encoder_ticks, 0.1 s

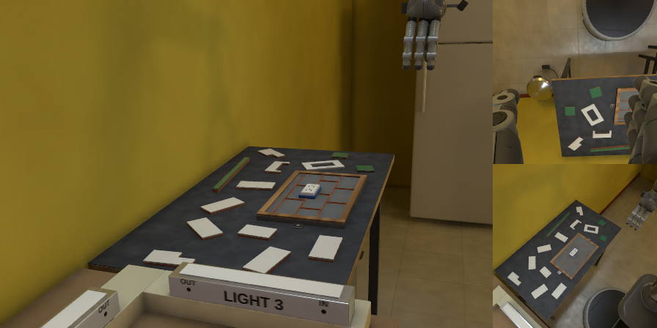R joints 85 13 45 108 -31 75 -147, 389 -338 308, 0 0 -100, 0 100 0, 152, tips 0 -92 176, 30 90 178, 0 90 178, -30 90 178. Torso joints 821. Base. Camera 173 1176 462, 44 -85 -29, -89 -45 -5
3020,2196,2559,3274,1694,2897,370,152,0,-92,176,30,90,178,0,90,178,-30,90,178,821,0,0,2048

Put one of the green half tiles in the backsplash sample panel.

3023,2194,2559,3276,1696,2896,367,152,0,-92,176,30,90,178,0,90,178,-30,90,178,821,53,0,2048
